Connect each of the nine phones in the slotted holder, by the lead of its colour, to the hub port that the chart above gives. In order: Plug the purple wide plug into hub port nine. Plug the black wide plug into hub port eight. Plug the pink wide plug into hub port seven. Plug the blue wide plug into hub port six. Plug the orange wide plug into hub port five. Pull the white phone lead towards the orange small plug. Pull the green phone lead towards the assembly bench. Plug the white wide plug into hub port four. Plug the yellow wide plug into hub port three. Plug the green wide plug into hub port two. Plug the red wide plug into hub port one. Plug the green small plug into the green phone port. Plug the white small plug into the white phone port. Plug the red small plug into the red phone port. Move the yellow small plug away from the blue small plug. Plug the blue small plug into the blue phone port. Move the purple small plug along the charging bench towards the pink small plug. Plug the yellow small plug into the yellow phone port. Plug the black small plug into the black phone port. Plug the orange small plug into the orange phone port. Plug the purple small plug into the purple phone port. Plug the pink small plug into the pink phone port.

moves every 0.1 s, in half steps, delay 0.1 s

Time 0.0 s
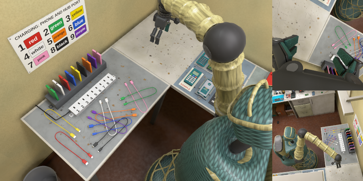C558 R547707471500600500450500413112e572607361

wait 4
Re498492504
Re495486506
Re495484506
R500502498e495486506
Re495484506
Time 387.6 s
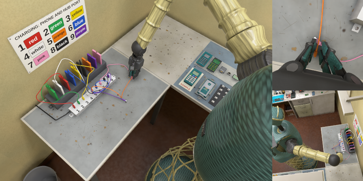C558 R516775454494600493421500561020e566608476

R498498498500500500487
hold
hold
hold
hold
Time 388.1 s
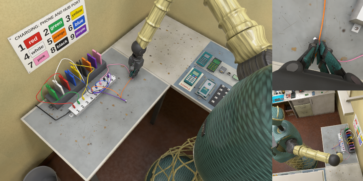C558 R516775453494600492421500561007e566608476

R502500498
hold
R500500500
hold
hold
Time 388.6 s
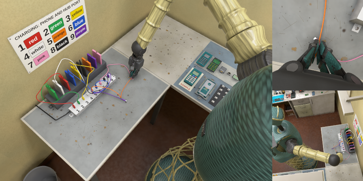C558 R516775453494600493421500561006e566608476

hold
hold
hold
hold
R500500498
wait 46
R500496498
R502490498
R517488493
R533492487e504488498
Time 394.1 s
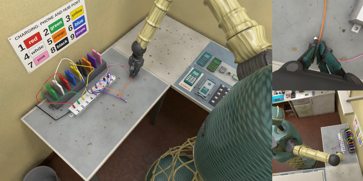C558 R517774453494600492421500561006e567606476

R544500484e506490501
R543504486e508496503
R535508489e517506510
R521508492e523514514
R510506495e515512509
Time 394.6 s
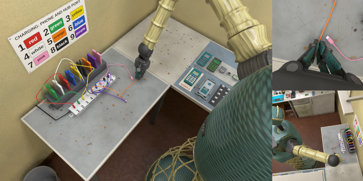C558 R527775450494600493421500561006e571606477

Re504504502
R500500500
hold
R500500500500500500507
hold
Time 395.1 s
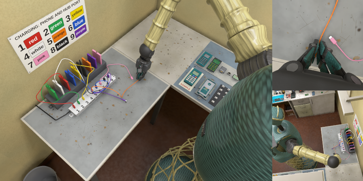C558 R528775450494600493421500561007e571607478

R500498498
hold
R498498498
hold
hold
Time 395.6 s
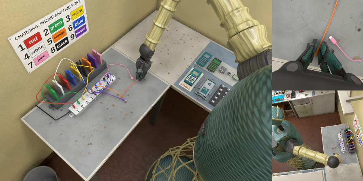C558 R527775450494600493421500561014e571607478

R500500498502500498500e508506505
R500502498507500495500e507512507
R500504498511500493500e496514502
R498504498513500491500e490514499
R500506498511500493500e496516502
